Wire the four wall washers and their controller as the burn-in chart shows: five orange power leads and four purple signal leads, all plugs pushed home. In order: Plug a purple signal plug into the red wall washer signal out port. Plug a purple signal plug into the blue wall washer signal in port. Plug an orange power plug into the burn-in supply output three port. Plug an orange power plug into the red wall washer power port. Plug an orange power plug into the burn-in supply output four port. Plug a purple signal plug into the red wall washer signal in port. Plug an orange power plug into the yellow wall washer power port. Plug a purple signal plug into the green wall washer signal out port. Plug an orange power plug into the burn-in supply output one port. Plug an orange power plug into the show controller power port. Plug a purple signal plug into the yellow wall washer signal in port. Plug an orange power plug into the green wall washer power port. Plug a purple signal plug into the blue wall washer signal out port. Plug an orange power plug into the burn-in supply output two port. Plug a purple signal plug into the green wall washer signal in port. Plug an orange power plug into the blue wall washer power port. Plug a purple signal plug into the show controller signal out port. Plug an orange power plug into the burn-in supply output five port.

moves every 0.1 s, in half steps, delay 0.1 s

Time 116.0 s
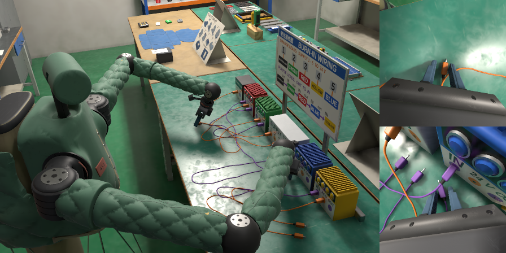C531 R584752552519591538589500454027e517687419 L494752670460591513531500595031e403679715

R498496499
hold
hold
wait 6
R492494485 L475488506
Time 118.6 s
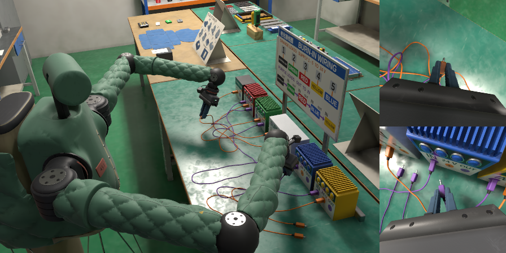C531 R583737541531591528565500424013e514675410 L503737659464590478448500585013e405678715

R504496484500522500500 L532498473500460498500e526502498
R505490486500522500500 L532492473500460498500e526492498
R502500485500522500500 L532498471500460500500e526502498
R505496488500522500500 L534494473500458500500e524502496
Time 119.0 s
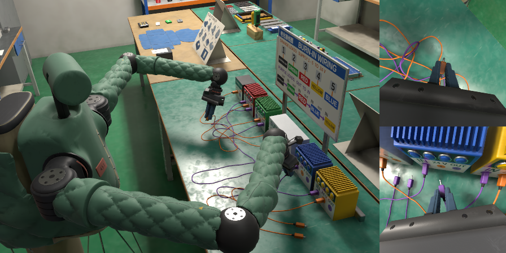C531 R584737538536591522552500415013e514673410 L510737654472591468425500567013e407678715

R507498488500522500500 L533496475500460500500e522500497
R507498488500522500500 L531498476500460498500
R507496488500522500500 L532496473500460498500
R507496488500522500500 L532494473502460500500
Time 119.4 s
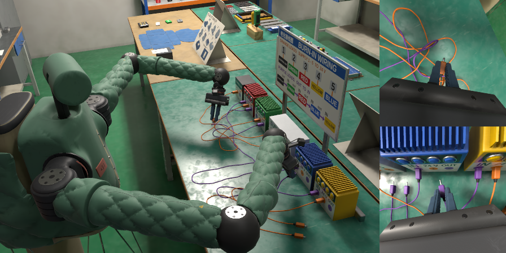C531 R586737536539591516538500408013e514672411 L518737649482591462409500542013e409678715

R510498489500522498500 L532494473500460500500
R512498491500520498500 L532496473500460498500
R515498492500516500500 L532498473500460498500
R519498495 L532496473500460500500
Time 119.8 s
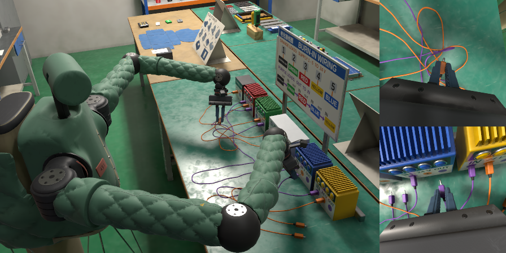C531 R588737534541591510524500403013e515672413 L525736644494591458401500515013e411678714

R520500499 L532496473500460500500
R514498499 L532496473500460500500
R504496499 L532496473500460498500
Re503508512 L532494473500460498500e528496495
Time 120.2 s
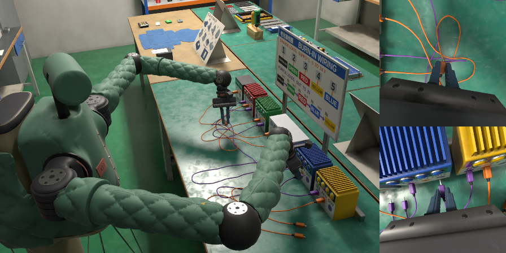C531 R592738534541591509522500403013e515673414 L532737639505591458401499487013e414678714

L532494473502458500500
L534496473502458500500
L534498471500460500500
L532496473500460498500
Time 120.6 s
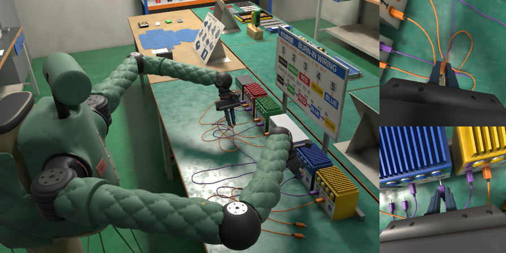C531 R592737534541591509522500403013e515673414 L539736634517591462409500459013e418678713

L532496473500460498500
L532496473500460500500
L531496474500460500500
L532496473500460500500e549496488
